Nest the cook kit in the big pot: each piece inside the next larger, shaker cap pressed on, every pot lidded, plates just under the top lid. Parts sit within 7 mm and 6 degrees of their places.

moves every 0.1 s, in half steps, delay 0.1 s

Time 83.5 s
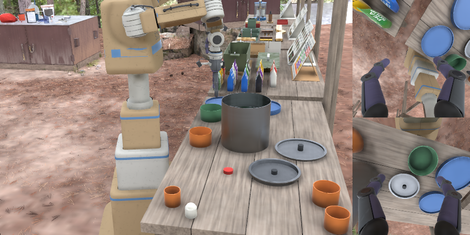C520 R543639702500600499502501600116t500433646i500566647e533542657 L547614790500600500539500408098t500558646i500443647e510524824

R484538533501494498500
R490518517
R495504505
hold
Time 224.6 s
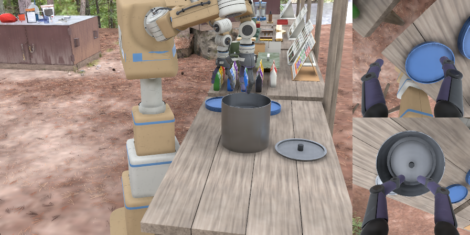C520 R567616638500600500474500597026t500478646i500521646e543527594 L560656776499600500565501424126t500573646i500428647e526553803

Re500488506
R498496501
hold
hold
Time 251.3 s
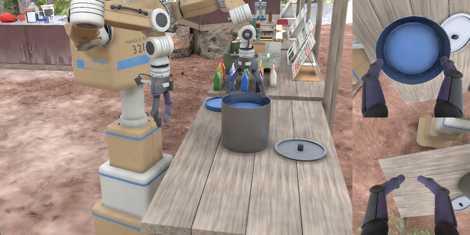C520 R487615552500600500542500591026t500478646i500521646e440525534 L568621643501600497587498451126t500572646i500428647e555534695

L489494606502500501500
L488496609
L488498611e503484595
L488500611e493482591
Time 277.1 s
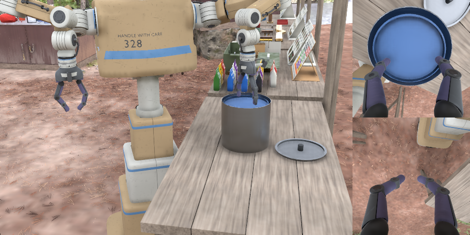C520 R407614590500600500596500528026t500478646i500521646e363526614 L568624638500600498538498407105t500564647i500442649e602534675

L565472472t500489499i500508499
L586484464t500489499i500510499
L595496462i500511500e500500500
L599502461t500494500i500512500e494496485
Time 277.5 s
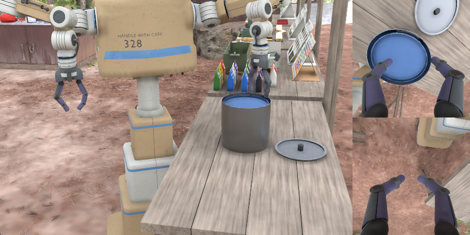C520 R407614590500600500596500528026t500478646i500521646e362526614 L581618632499600498538499408083t500551646i500451647e603533679

L599500459501500498500t500495500i500512500
L597506461t500494500i500512500
L591514463t500493500i500512500
L575534470t500489500i500512500
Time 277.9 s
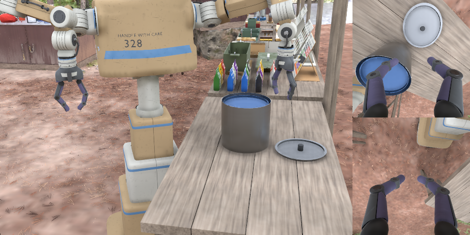C520 R407614590500600500596500528026t500478646i500521646e362526614 L603619623499600500538500408062t500544646i500465647e602533675

L556560477t500488500i500505500e490546455
L538584486t500488500i500505500e493566460
L523598492t500495500i500503499e491576465
L513602494t500491497i500519494e490572470
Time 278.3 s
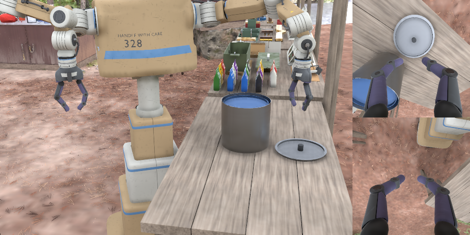C520 R407614590500600500596500528026t500478646i500521646e362525614 L616634617499600500538500408037t500529646i500475647e599545664

L509600495t500495500i500501500e485572469
L507582496t500491498i500511497e482564472
L504562499499500498500t500500502i500492503e483554474
L502532499
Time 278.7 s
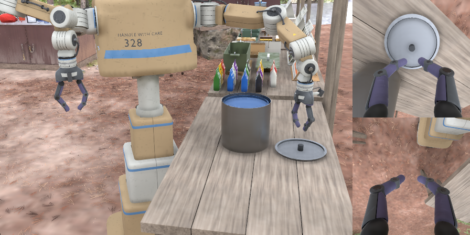C520 R407615590499600500596500528026t500478646i500521646e362525614 L619652616499600500538500408023t500522645i500483645e597556660

L499512502
hold
hold
hold
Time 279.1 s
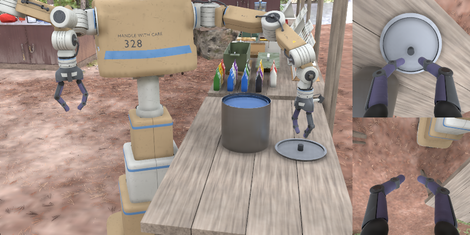C520 R407614590500600500596500528026t500478646i500521646e362526614 L619656616500600500538500408029t500524646i500477647e596559659

hold
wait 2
L497496505
hold
hold
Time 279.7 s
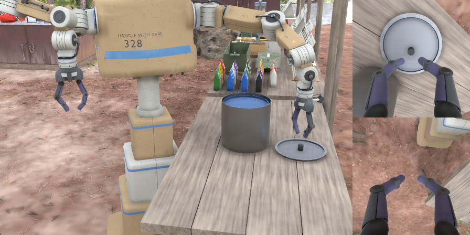C520 R407614590499600500596500528026t500478646i500521646e362526614 L619656616500600500538500408030t500524646i500477647e596559659

L499522502
L501546504
L501554504
L499548502t500494500i500506500
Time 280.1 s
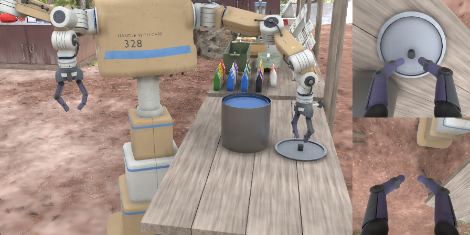C520 R407614590500600500596500528026t500478646i500521646e362526614 L620663617500600500538500408030t500524646i500477647e594563658

L497540503
L497532503t500494500
L499516502t500496499i500505499
L497504503500502500500t500492497i500512495
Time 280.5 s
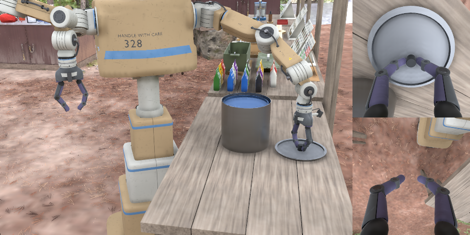C520 R407614590500600500596500528026t500478646i500521646e362526614 L620672616500600500538500407019t500518646i500482647e589572654

Lt500488495i500519492
L497496503500500500500t500489496i500517493
L497492503t500488495i500518493
L497484503i500519492
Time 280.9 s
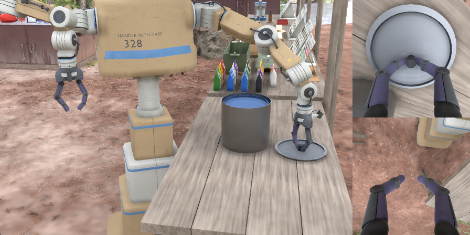C520 R407614590500600500596500528026t500478646i500521646e362526614 L620672616500600500538500407017t500517646i500483646e589572654

L497464503
L497442505t500488495
L495420505500494500500
L495404505500486500500
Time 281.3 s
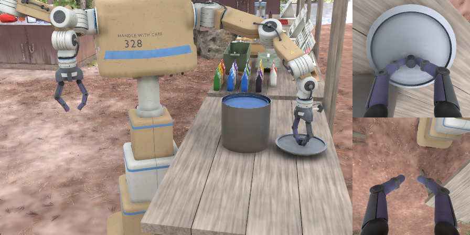C520 R407614590499600500596500528026t500478646i500521646e362526614 L620662617500600500539500408016t500516646i500483646e595563658

L493394504500482500500
L491392505500480500500
L491390505501480502500
L489394505502478501500
